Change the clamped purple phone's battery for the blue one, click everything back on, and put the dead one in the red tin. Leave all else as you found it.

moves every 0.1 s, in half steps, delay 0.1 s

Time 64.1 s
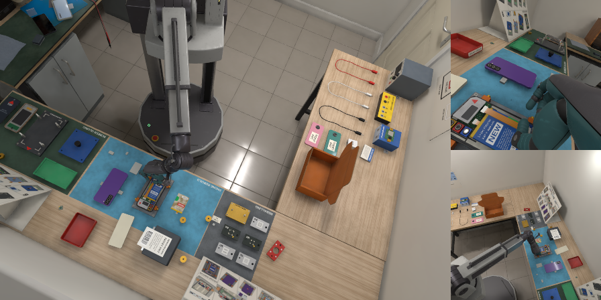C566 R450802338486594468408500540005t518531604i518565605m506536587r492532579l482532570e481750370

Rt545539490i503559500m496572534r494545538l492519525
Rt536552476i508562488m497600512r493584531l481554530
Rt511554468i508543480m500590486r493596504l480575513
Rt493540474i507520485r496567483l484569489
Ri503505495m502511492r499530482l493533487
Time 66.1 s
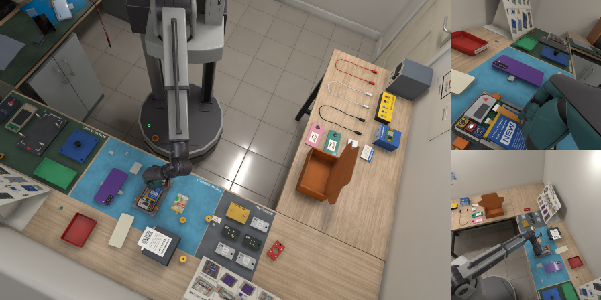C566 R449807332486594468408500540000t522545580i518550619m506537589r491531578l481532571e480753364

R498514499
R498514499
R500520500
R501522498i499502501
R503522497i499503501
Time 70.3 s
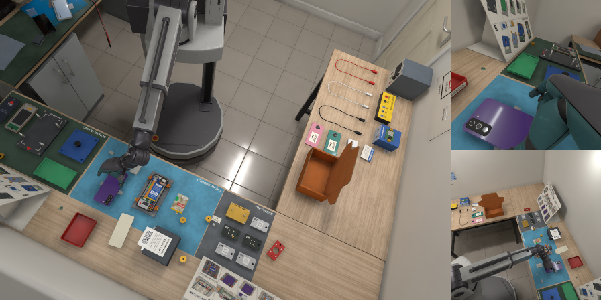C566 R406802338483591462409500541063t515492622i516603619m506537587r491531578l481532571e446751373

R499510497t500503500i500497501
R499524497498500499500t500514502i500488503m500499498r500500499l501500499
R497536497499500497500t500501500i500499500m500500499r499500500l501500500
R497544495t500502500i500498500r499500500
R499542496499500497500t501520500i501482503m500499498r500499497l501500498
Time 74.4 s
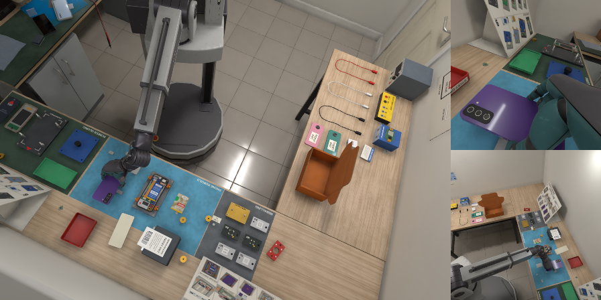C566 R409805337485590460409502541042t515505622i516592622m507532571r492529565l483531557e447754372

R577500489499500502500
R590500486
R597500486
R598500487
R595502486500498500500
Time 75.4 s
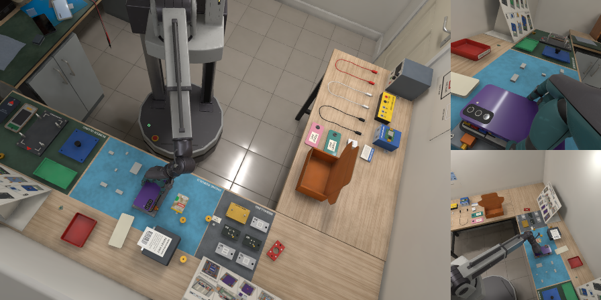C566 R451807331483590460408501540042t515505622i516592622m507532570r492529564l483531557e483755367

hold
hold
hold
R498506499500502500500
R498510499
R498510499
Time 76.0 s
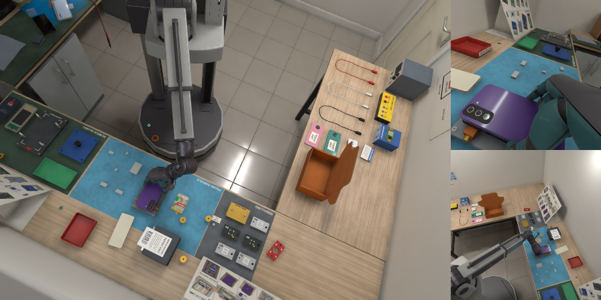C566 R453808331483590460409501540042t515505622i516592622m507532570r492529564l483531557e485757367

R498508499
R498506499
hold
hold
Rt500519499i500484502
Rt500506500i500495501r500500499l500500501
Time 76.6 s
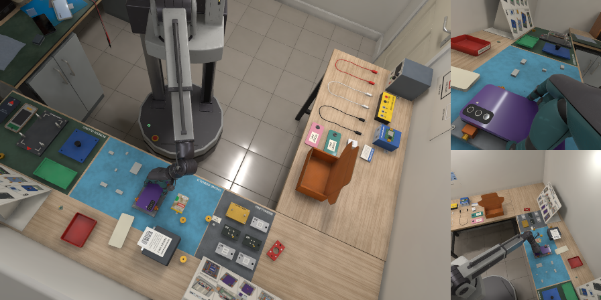C566 R453810331483590460409501541042t515505622i516592622m507532570r492529564l483531557e485758367

Rt500499500i500501500r500500499l500500499
Rr499500500l501500500
Ri500501500r499500500l501500500
Rt500499500r500500501l500500501
Rt500498500i500502499r501500500
Rt499496500i500504499
Rt500497500r500500499
Rt500496500m500501505r499500503l500500504
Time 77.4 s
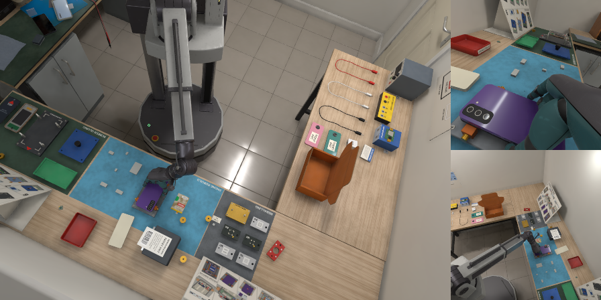C566 R453810331483590460409501541050t515500622i515597621m507532570r493529565l483531557e485758367

Rt500497500m500502509r499501507l500500505
Rr499501505l500501510
Rm499503509r500500503l500501506
Rm499502507r500501503
R498498499m500502507r500501503l500501502
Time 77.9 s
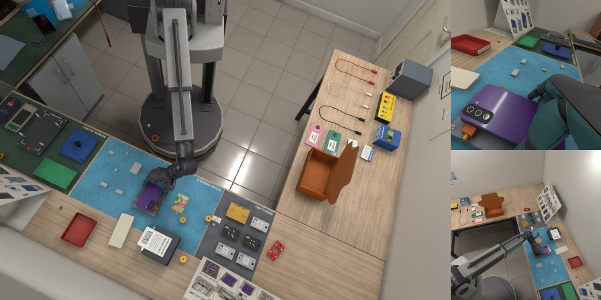C566 R453810331483590460409501541055t515497622i515598620m506535581r492530572l482531565e485758367

Rr499501503l500501502
R498496499m500500503r499501503l500501502
R499484497r499501503l500501502
R497470495502500501500r500501503l500501502
R497466489l500500502
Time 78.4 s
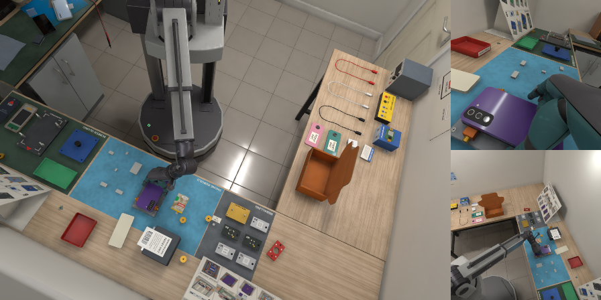C566 R452807331483590460409501541056t515497622i515598620m506536587r491531576l482533567e485757367

R497472484502500501500r500500501l500500503
R497484489502500501500
Rl500500501
Rl500500501
hold
Rt501500500
Rt517509502i501507498m500503506r500500501
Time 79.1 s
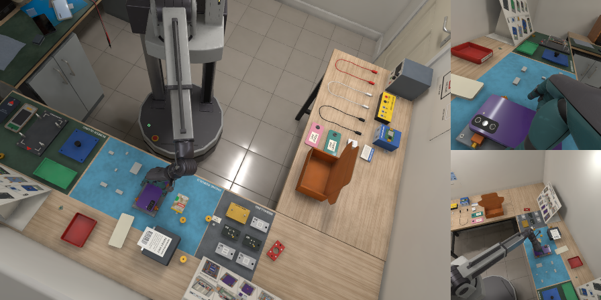C566 R452802329483591461409500541056t515497622i515598620m506536587r491531578l482532570e485752364

Rt544533497i504520491m498525528r499506515l499502507
Rt557561481i508534480m497573534r494546539l492520526
Rt541580462i508531478m498598512r492585530l482557529
Rt501580453i508523480m500588485r493596503l477578508
Rt486553466i505512487l484564491
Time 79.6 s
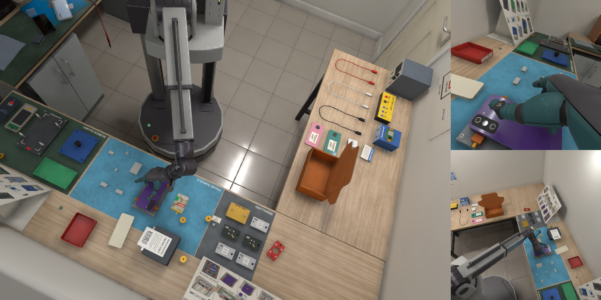C566 R452802329483591461409500541049t574550608i522629604m503598624r486569616l475551595e485752364

Rt480527482i502503497m501511492l492532486
Rt491505498i497489511m500494505r500509492l500509493
Rt494487510i491461527m499464520r500487509l501496503
Rt490471514i491432528m500419510r503439518l506469514
Rt478459509i495426515m502406484r506409498l515434505
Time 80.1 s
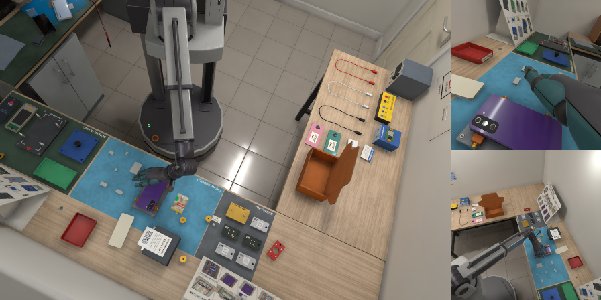C566 R452802329483591461409500541016t557600578i523628605m504634611r483634600l459613588e485752364

Rt469458497i499445502m503431469r508415473l518430485
Rt475469495m502467470l512448472
Rt484481494r501483479l508478475
Rt494494497i500498499m500496493r501495492
R498502499t498498499r501497493l502498495
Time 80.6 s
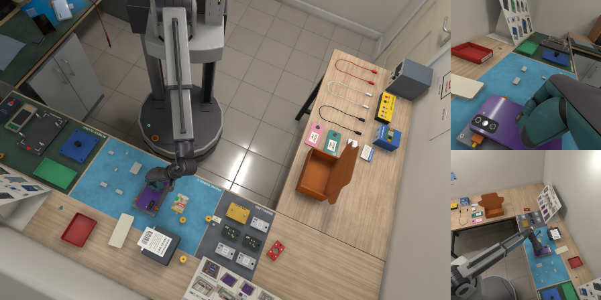C566 R452802329483591461409500541000t525548583i517553620m506538590r491534586l478534576e485752364

R500514500t499499499i500498499r501498494
R500526500
R498524499t498499498r500500498
R498520499i500498500
R498516499i500497499
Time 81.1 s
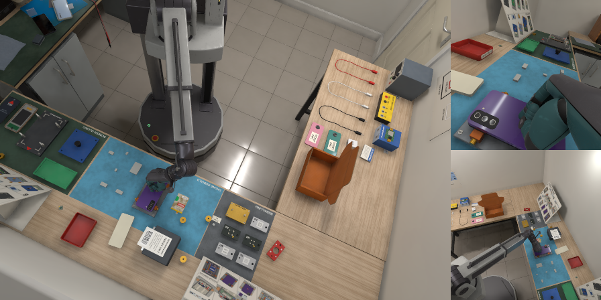C566 R452806329483591461409500541000t522545581i518550619m506537587r491531578l480532571e485755364

R500514500i500499500
R501520498
R501524498i500501500
R503524497i499504501
R504520495
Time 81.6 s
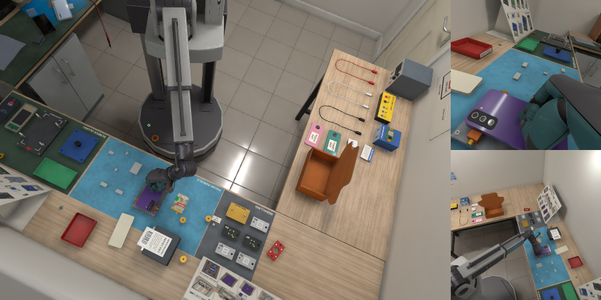C566 R451808329482590461409500541000t521545580i519546618m506537586r491531578l480532571e484757364

R506504495i499504502
R506488495i499505502
R501474498i499504502
R498464499i500501500
R498478499i500499500
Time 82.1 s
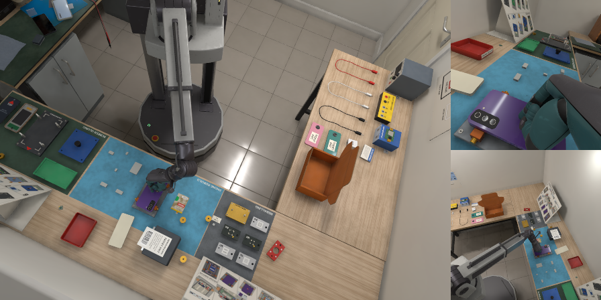C566 R452805329483591461409500541000t521545580i518551620m506537586r491531578l480532571e485754364

hold
hold
R498500499
Rt499500507i499508502
Rt498490526i498525504
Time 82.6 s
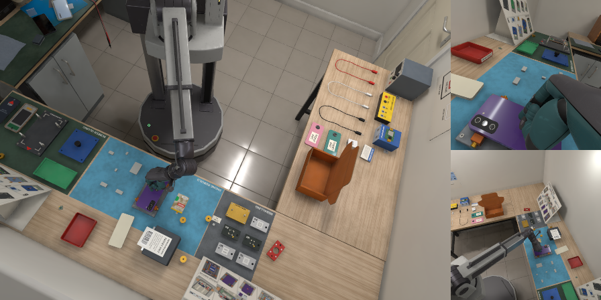C566 R452802329483591461409500541000t521545580i518550619m506537586r491531578l480532571e485752364

Rt495466540i498542502l501500499
Rt495449534i499544497
Rt496456518i500531495l502501500
Rt498472503
hold
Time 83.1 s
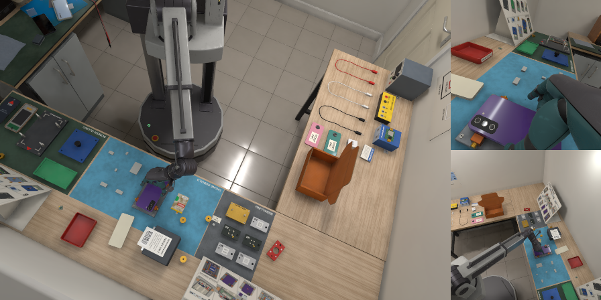C566 R452802329483591461409500541056t516497623i516601619m506537587r491531578l481532571e485752364

Rl501500500
R503500499t500501500i500498501
R515500492503500499500t500506500i500495502
R528500484t500509500i500492502
R536500480503500497500t500511500i500491503
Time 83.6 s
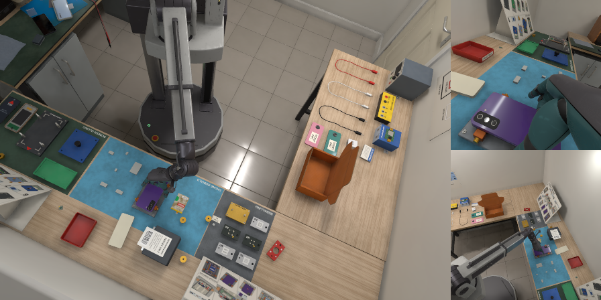C566 R455802328483591462409500541059t515495622i516600620m506537587r491531578l481532571e486752363

R538500480t500510497i499491500
R538500480503500497500t500512490i499491496
R538500480503500497500t500510487i499491490
R540500479503498497500t500507489i500495492
R540500479504498495500t500501496i501496493
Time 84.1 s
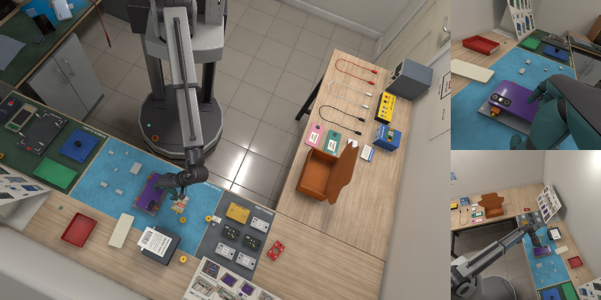C566 R466802323485592464409501541034t515512612i515585615m506537587r491531578l481532571e494751357

R538500480504500495500t500501499i501497497
R536502480503500497500t500508498i501491499m500499498r500500498l501500499
R533508481t500502498i500499498m501500500r500500499l501500500
R531516482503500499500t500503499i500497499
R525522487t501509498i502489495m500499497r500499497l501500497
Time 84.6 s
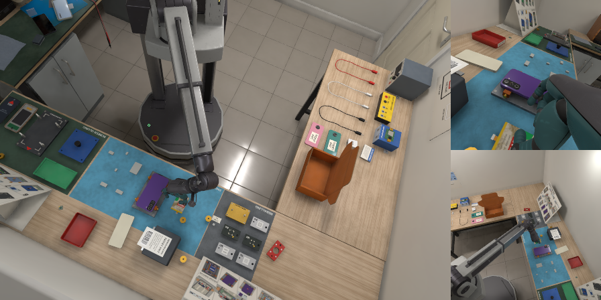C566 R476803317488594467409502540026t515517608i516579610m506536586r491531577l482532570e503751350

R520526490501500498500t500498499i500501497m500500501r500500501l501501500
R516526490r500500501
R513524493
R506516495t500497500
R501506498l500500501
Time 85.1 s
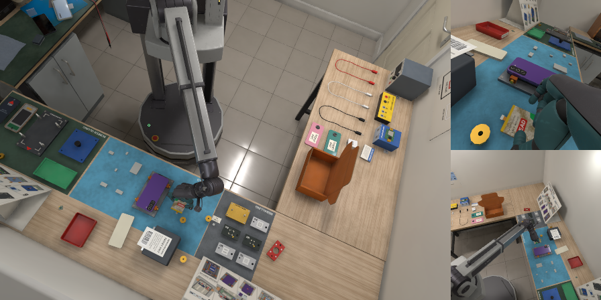C566 R482810315488594468409503541028t515515607i516580607m507536587r491531578l482533570e508757347

hold
hold
R496518501
R493534502500498500500
R493536502
R496530501
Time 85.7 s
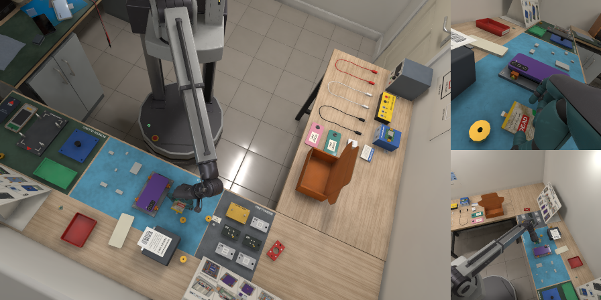C566 R481814315489594468408503540028t515515607i516581607m507536587r491531578l482532570e508761347

R497516501
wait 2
Ri500500501
Rt501502499
Rt501505498i500499500
hold
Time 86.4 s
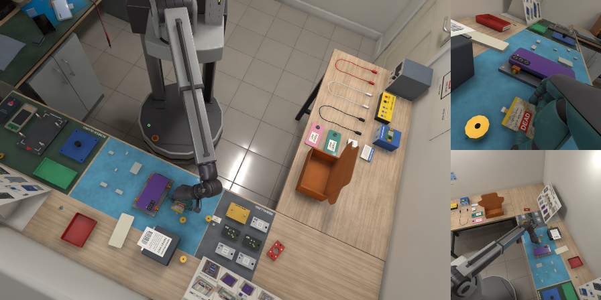C566 R481818316489594468408503540027t516516607i516581607m507536587r491531578l482532570e507764347

Rt500501500i500497499m500500499
Rt500502500i501493499m500499497r500499497l501500498
Rt499502500m500498496r500499496l501499497
Rt500505499i501493498m500498496r500499496l501499496
R499496497m500498496r500499496l501499497
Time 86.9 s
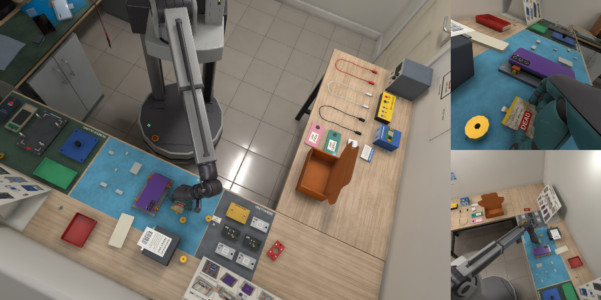C566 R481818316489594468408503540025t516517607i516579607m507535584r492531576l482532568e507764347

R499490497t501506499m500499496r500499496l501500497
R498478499t501507498i501495498m500499496r500499496l501500497
R498468499t500507498i501494498m500499496r500499496l501500497
R498460499t500508498i501492497m500499496r500499496l501500497
R498456499
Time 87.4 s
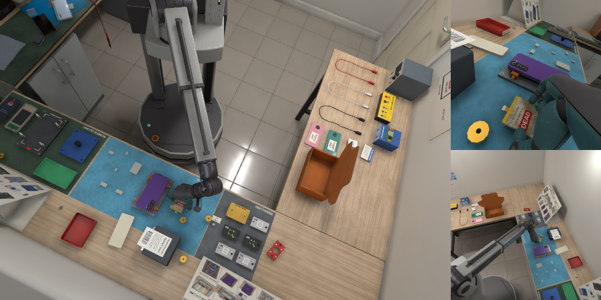C566 R481812315489594468408503540023t517518606i516579606m507533578r492529571l483531563e507760347

R498460499t500509498i501490497m500500497r500500496l501500498
R498470499t500510497i502489496m500500497l501500498
R499484497
Rt500511497i502488496m500500496r500500496l501500498
R498500499
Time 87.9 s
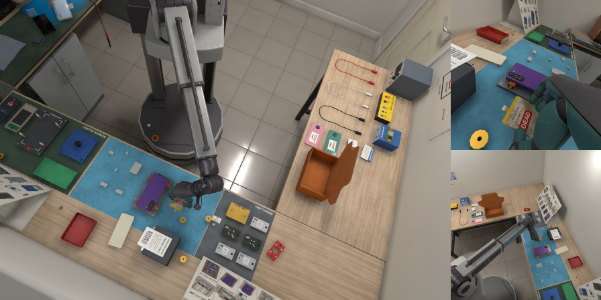C566 R481804315489594468408503540022t517519607i517579606m507533573r492529567l483531559e507752348

hold
R496498501
R484494510
R471490520m500500499r499500497l500500499
R457484529
R447480536
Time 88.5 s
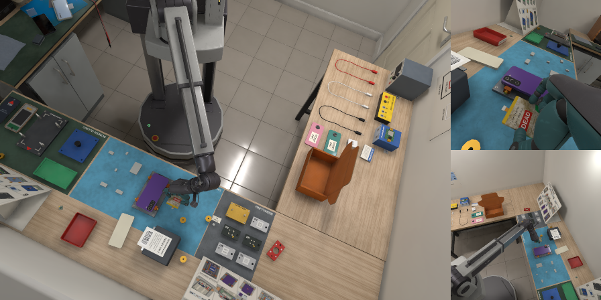C566 R476803319489594467408503540022t516519607i516579606m507533571r492529564l483531557e504751350

R436478545
R428474551
R424472554
R424474554
R425474552
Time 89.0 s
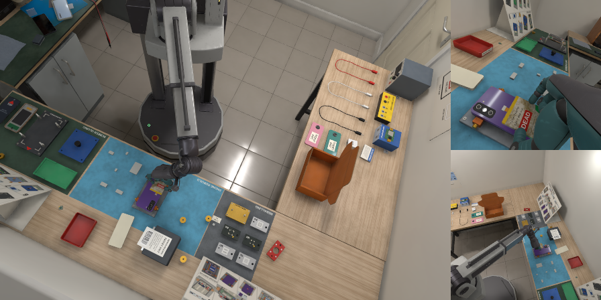C566 R458796332489594467408503539022t516519607i516579606m507533570r492528563l482531556e488745364

R425472552
R425472552
R426474550
R436478543
R444482537
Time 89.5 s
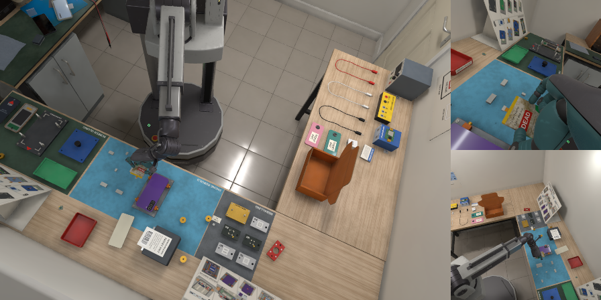C566 R437789347489594467408503539022t516519607i516579606m507533570r492528563l482531556e471738379

R456486528500500500500
R471488520
R484494512
hold
R499500497
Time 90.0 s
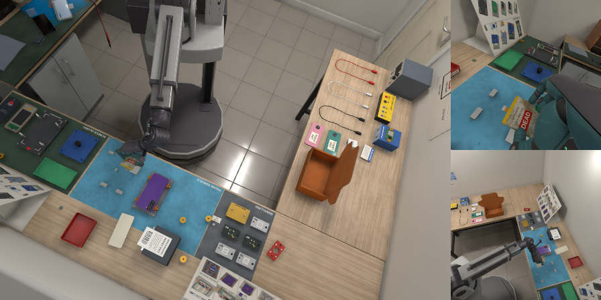C566 R429786353489594467408503539022t516519607i516579606m507533570r492528563l482531556e463734386

hold
B501499500
B507495498
B515490495
B519487495
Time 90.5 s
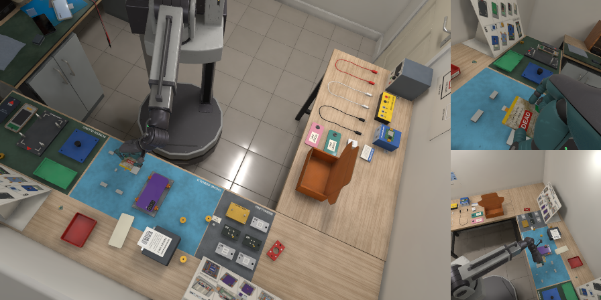C566 R427785351489594467408503540022t516519607i516579606m507533570r492528563l482531556e461734385

B514490496
hold
hold
hold
hold
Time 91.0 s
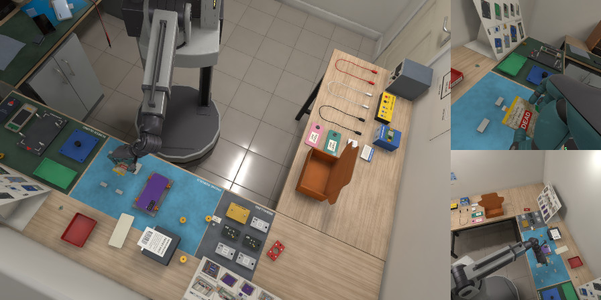C566 R422785347489594467409503541022t516519607i516579606m507533570r492528563l482531556e456734379

hold
R485500487
R472502476498500499500
R463514470492500500500
R456528465483502501500
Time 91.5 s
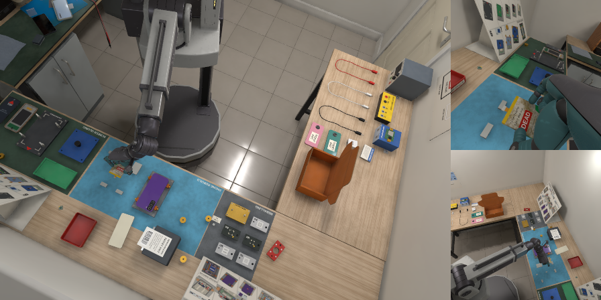C566 R418786343489593466409504541022t516519607i516579606m507533570r492528563l482531556e453735377

R452542460475502500500
R449550455471502499500
R447542443473504500500
R448530433477504501500
R450518426481502500500
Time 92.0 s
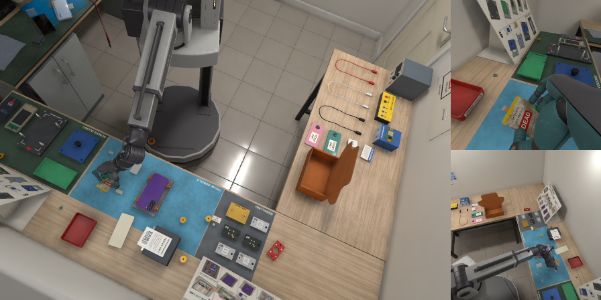C566 R404796329488583446410513541022t516519607i516579606m507533570r492528563l482531556e443746373

R458508422487500500500
R462502427491500501500
R469500438494500500500
R475500452494500500500
R481500467
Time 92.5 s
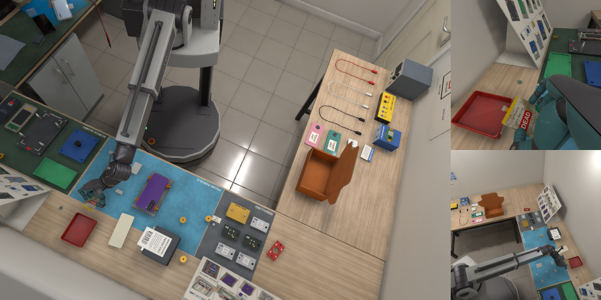C566 R393798310487578438410517540022t516519607i516579606m507533570r492528563l482531556e433750357

R491500482
hold
hold
hold
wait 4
R494502486498500499500
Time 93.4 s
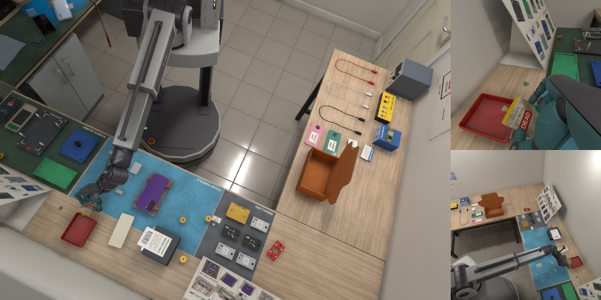C566 R392798307487577437410517540022t516519607i516579606m507533570r492528563l482531556e431751353

R485504468
R477506453
R474506444500498500500
R471506439
R470510440
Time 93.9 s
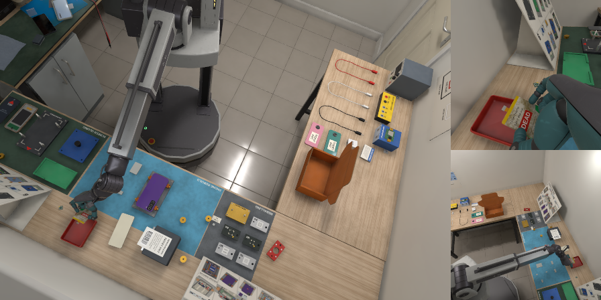C566 R387799298488577437410518539022t516519607i516579606m507533570r492528563l482531556e426752344

R475522452499498502500
R484532465
R491538481
R496540492
R498536499
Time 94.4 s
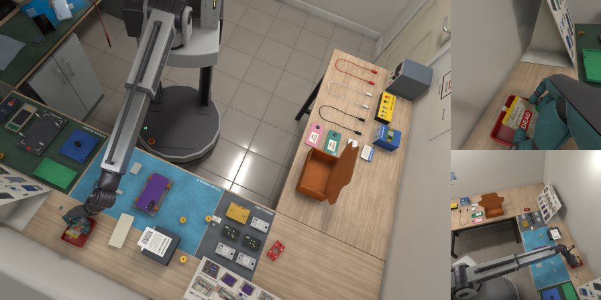C566 R382806286488576437409517538022t516519607i516579606m507533570r492528563l482531556e421759333

R500526500
R500514500
R500510500
hold
hold
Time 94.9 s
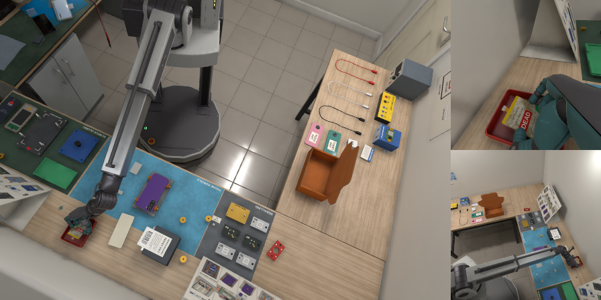C566 R381811286488577437409517538022t516519607i516579606m507533570r492528563l483531555e421763332

Rt500506498i501494499l500500501
Rt499500500i499500500r499500500l500500501
Rt500499500i500501501r499500500l500500501
Ri500501502r500500499l500500501
Rt500498501i500502503r500500499
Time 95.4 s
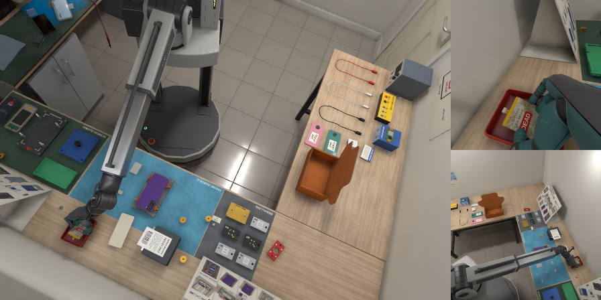C566 R381811286488577438409517538023t516518607i516579606m507533570r492528564l483531555e421763332

Ri500501502l500500501
Ri500499500
Ri500499499
R501506498
hold
R501496498
R501480498l499500502
R501460503498500499500t500499500m500500503r500500502l500500503
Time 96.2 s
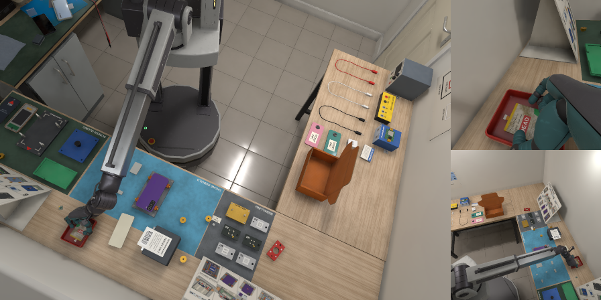C566 R381810286488577437409517538025t516516608i516580607m507533570r492528563l483531555e421763332

R506442514502500501500i500501500m500501508r500500503l500500505
R513438533506500500500m500502509r500502509l500501510
R521444553512498502500m500502509r500501507l500500509
R525448567516498503500m500502508l500501509
R528450572516498501500m500502507r500501503l500501505
